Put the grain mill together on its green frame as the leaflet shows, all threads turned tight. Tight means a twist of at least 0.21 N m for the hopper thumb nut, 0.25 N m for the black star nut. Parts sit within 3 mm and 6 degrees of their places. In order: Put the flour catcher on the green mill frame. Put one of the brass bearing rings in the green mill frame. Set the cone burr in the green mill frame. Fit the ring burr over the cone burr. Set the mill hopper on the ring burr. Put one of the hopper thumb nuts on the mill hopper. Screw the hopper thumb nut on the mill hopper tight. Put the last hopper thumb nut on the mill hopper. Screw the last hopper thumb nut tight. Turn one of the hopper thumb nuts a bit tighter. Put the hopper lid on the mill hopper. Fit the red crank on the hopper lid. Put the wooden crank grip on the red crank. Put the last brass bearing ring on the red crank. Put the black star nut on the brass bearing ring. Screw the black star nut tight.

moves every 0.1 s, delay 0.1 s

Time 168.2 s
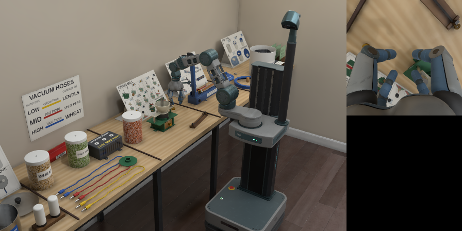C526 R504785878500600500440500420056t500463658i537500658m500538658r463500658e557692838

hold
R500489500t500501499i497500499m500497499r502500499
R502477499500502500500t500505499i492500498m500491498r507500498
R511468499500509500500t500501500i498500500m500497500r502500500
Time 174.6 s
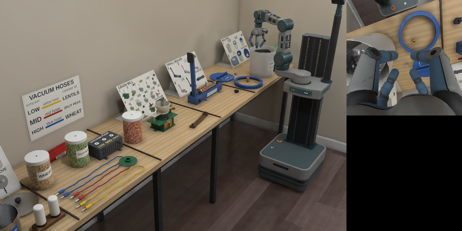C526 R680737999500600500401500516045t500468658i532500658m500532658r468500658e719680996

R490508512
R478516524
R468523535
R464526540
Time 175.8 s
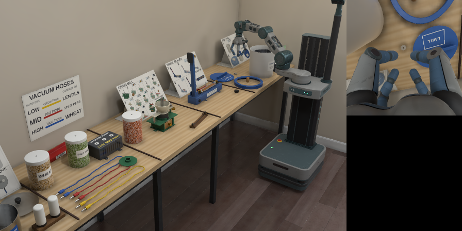C526 R646773999501600499401501516045t500468658i532500658m500532658r468500658e690708999

R498552502
R500541501
R500523501
hold
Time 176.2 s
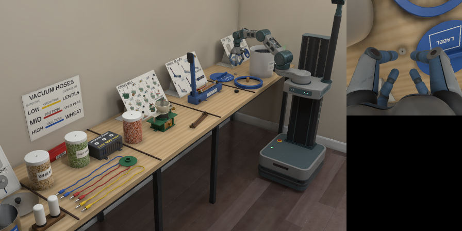C526 R645793999500600499401500516045t500468658i532500658m500532658r468500658e688712999

hold
hold
hold
R501513501
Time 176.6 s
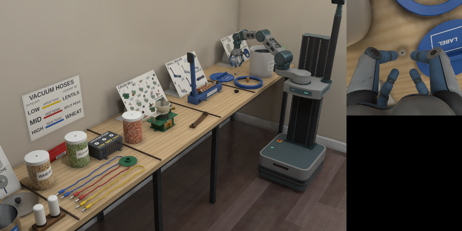C526 R645793999500600500401500516045t500468658i532500658m500532658r468500658e688712999

R502526503
R502534504
R502533504
R502529502
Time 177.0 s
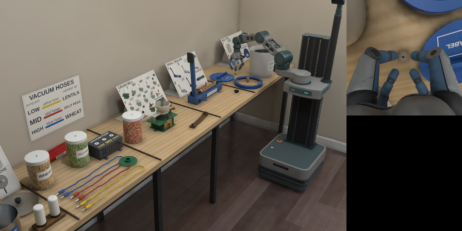C526 R646806999500600500401500516045t500468658i532500658m500532658r468500658e687717999

R501523501
R500517500
R499513500
R500507500
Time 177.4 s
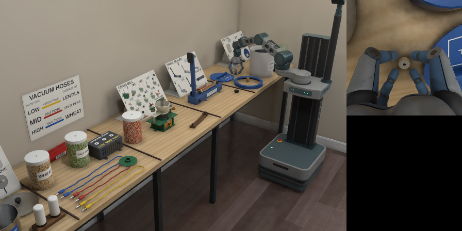C526 R646814999500600500401500516045t500468658i532500658m500532658r468500658e686721999

R500502500
hold
Rt500506500i494500500m500495500r505500500
hold
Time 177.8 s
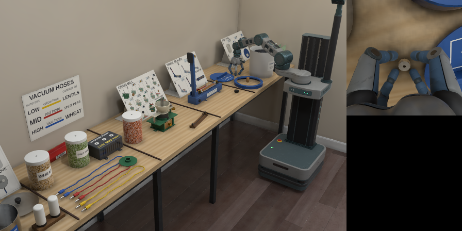C526 R646815999500600500401500516043t500469658i531500658m500531658r469500658e686721999

Rt500506500m500494500r505500500
Rt500506500i494500500m500494500r505500500
Rt500506500i494500500m500494500r505500500
Rt500506500i494500500m500494500r505500500
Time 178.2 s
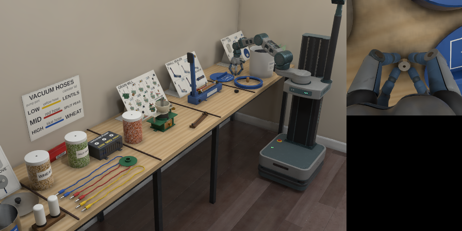C526 R646815999500600500401500516027t500477658i524500658m500524658r475500658e686721999

Rt500507500i494500500m500494500r505500500
Rt500501499i497500500m500499500r506500500
Rt500504498i495500498m500494498r504500498
Rt500508496i490500495m500488494r510500495
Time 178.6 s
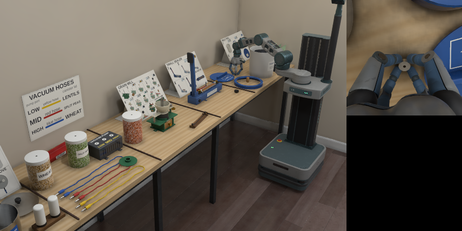C526 R646814999500600500401500516024t500479658i521500659m500523659r478500659e686721999

Rt500512494i484500491m500483491r515500492
Rm500483491r515500492
hold
hold
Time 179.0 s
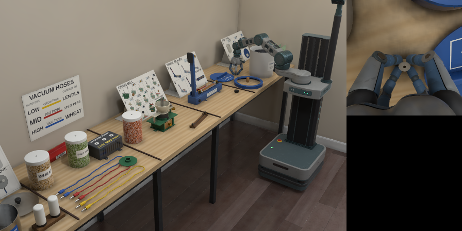C526 R646815999500600500401500516021t500481657i520500657m500521658r479500657e686721999

R500489500m500484492
R500478500
R500466498
R502459493500499500500
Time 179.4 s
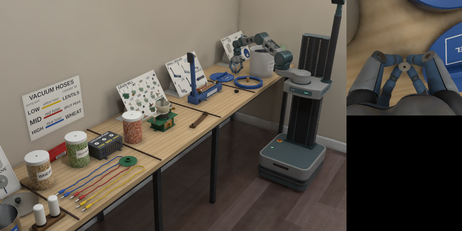C526 R646807999500600500401500516021t500481657i520500657m500521658r479500657e687717999

R506457479500497500500
R510459463500495500500
R512464452500494499500
R513469447499493499500
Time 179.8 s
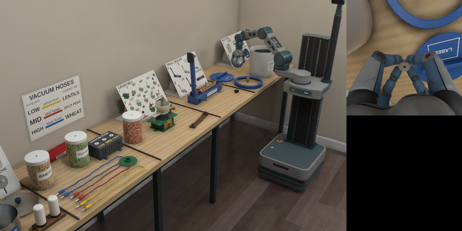C526 R649790999499600501401499510021t500481657i520500657m500521658r479500657e692700999

R514472446499493499500e519465457
R514472447499494499500
R515471447499494499500
R514471446499493499500
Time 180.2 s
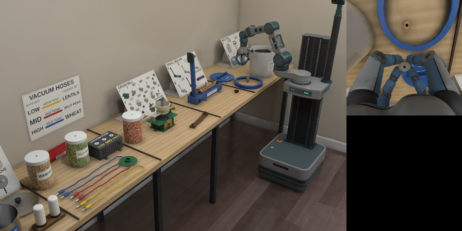C526 R655778999500600501400500501021t500481657i520500657m500521658r479500657e700687999

R513472447499493500500
R513474451499494500500
R511478458499495499500
R508483467499496499500
